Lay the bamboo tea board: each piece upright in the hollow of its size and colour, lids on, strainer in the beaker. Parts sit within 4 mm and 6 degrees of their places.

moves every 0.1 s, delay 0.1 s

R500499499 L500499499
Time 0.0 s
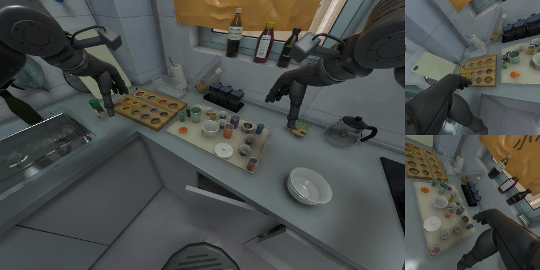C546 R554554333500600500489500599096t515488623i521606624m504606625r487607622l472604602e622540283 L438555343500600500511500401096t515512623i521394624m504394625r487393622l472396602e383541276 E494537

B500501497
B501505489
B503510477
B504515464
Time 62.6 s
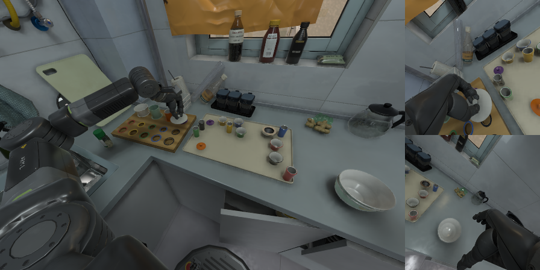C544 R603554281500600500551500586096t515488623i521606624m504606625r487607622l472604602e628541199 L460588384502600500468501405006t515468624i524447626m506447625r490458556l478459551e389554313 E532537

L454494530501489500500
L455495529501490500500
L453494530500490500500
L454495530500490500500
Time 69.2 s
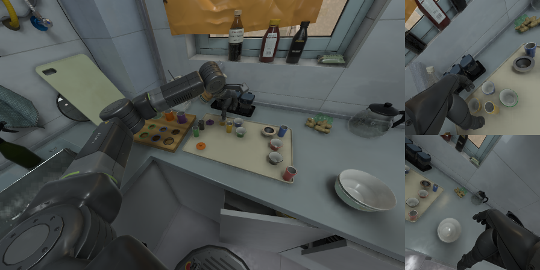C545 R603554281500600500551500586096t515488623i521606624m504606625r487607622l472604602e627541199 L527592381501600500442500418070t515496624i524411625m507411625r490460566l478461559e440559340 E532537

L553503481501508500500
L552505481501507500500
L552506482500507500500
L550508483500506500500e544500495
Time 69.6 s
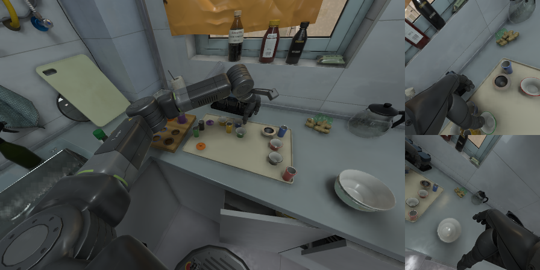C544 R603554281500600500551500586096t515488623i521606624m504606625r487607622l472604602e627541199 L549594374500600500434500425070t515496624i524411625m507411625r490460566l478461559e458559340 E532537

L542511485500505500500
L530512489500504499500
L516512494
L505511498
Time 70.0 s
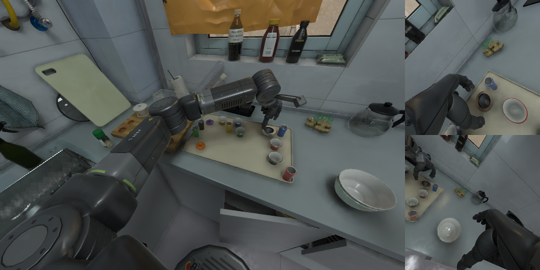C545 R603554281500600500551500586096t515488623i521606624m504606625r487607622l472604602e627540199 L565599369500600499428499430070t515496624i524411625m507411625r490460566l478461559e470560338 E532537

L499507499
L498504499
hold
hold
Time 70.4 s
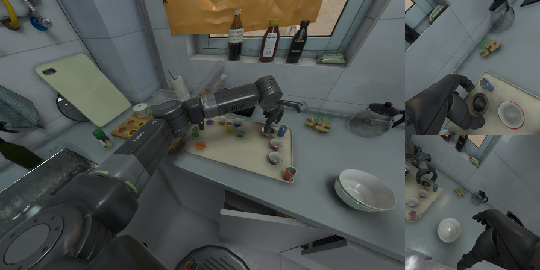C545 R603554281500600500551500586096t515488623i521606624m504606625r487607622l472604602e627540199 L566602368500600499429500430070t515496624i524411625m507411625r490460566l478461559e470562338 E532537

L499499500
hold
hold
L498503499
L498509499
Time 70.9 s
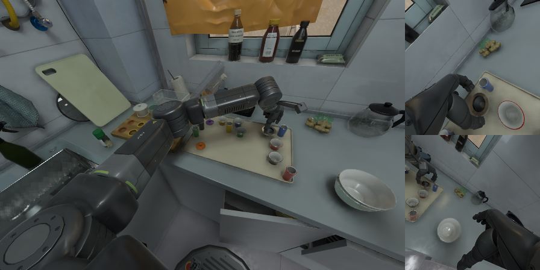C545 R603554281500600500551500586096t515488623i521606624m504606625r487607622l472604602e627541199 L566602369500600500429500430070t515496624i524411625m507411625r490460566l478461559e470562338 E532537

L498513500
L498513500t500497500i500503500m500502500
L499510500t500494500r500500499
L499506500t500498500r499500500
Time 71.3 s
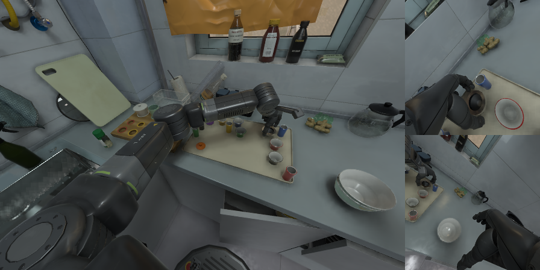C545 R603554281500600500551500586096t515488623i521606624m504606625r487607622l472604602e627540199 L566608369500600499429500430066t515493624i524413625m507412625r490460566l478461559e470565337 E532537

Lr499500500
Lr500500501
Lt500497500i500503500m500503500
Lt500491500i500509500m500508500
Lt500488500i500512500m500512500
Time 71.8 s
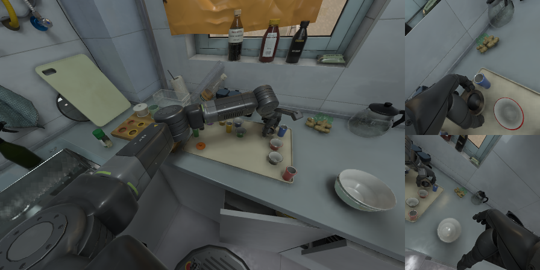C545 R603554281500600500551500586096t515488623i521606624m504606625r487607622l472604602e627540199 L566609369500600500429500430061t515491624i524415625m507415625r490460566l478461559e470566337 E532537

Lt500496500i500502500m500502500r500500499
Lt500492499i500502500m500501499r500500497l501500498
Lt501488499i499503500m500502499
Lr500500497l501500497
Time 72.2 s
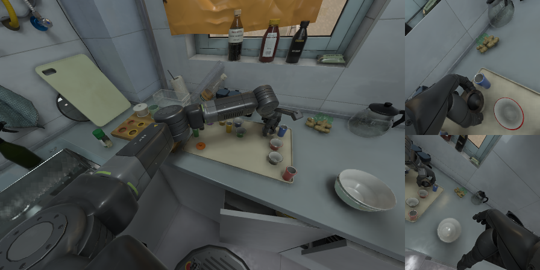C545 R603554281500600500551500586096t515488623i521606624m504606625r487607622l472604602e627540199 L566609369500600500429500430053t515487624i524419625m507418625r490460565l479461558e470566337 E532537

L499495499t501489499i499508499m499507499r500500497
L499491499r500500497l501500498
L499485499m500507499r500500497l500500498
L499482500t500488499m500506499r500500497l500500498
